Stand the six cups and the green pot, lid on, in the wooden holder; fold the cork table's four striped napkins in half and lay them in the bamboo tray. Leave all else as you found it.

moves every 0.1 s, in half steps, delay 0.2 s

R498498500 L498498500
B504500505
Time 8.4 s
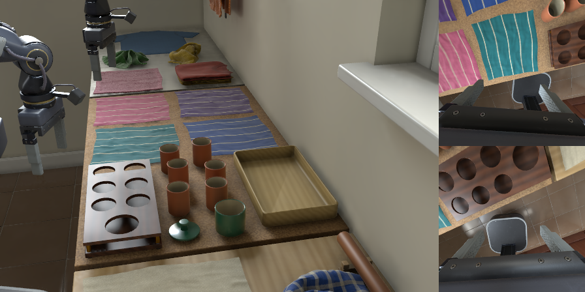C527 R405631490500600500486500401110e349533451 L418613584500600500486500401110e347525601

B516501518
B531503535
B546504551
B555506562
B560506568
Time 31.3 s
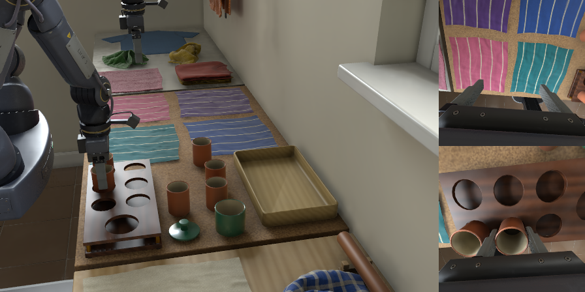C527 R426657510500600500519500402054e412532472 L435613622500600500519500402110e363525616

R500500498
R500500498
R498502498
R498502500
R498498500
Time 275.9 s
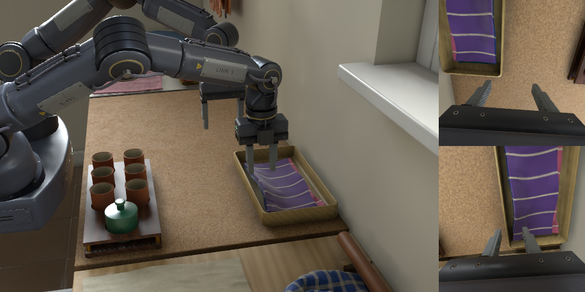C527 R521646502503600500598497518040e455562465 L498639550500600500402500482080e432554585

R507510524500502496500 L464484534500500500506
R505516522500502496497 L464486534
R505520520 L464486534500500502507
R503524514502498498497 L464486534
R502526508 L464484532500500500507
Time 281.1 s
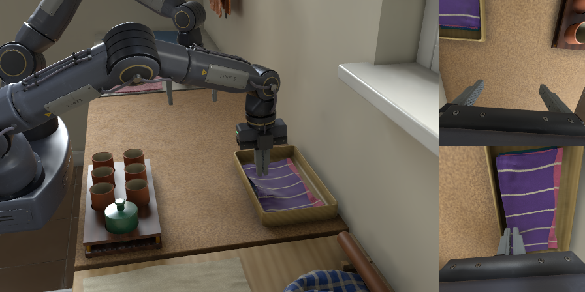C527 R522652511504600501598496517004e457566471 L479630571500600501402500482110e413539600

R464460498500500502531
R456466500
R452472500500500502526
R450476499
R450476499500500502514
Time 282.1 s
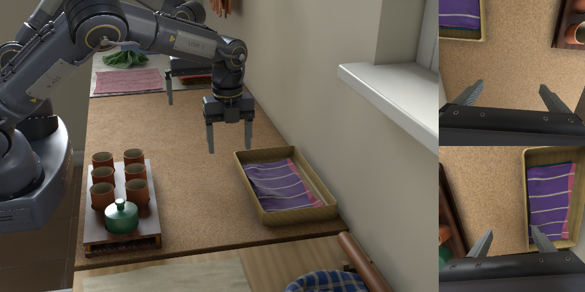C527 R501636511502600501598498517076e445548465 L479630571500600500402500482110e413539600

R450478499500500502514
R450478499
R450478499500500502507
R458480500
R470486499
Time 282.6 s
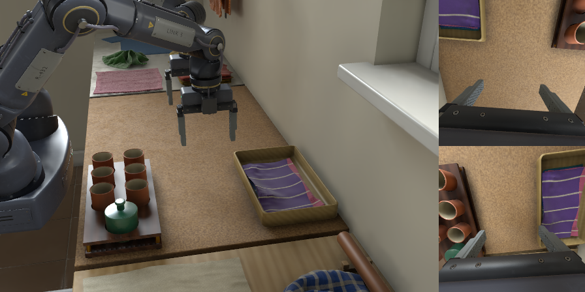C527 R489630511501600500599499517109e437541462 L479630571500600500402500482110e414539600

R484492499
hold
hold
hold
hold
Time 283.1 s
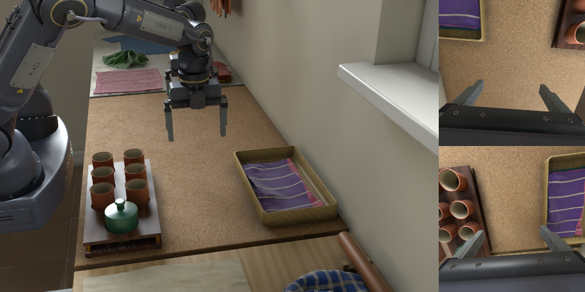C527 R484628511500600500599500517110e433537460 L479630571500600500402500482110e414539600

hold
hold
hold
hold
hold
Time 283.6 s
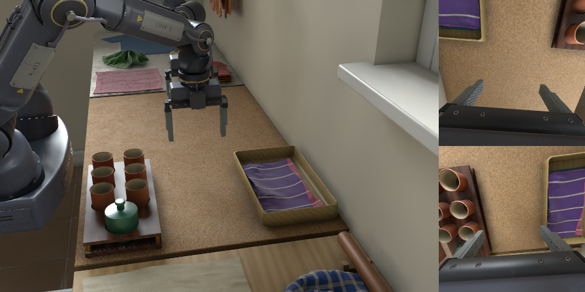C527 R484628511500600500599500517110e433537460 L479630571500600501402500482110e414539600

done
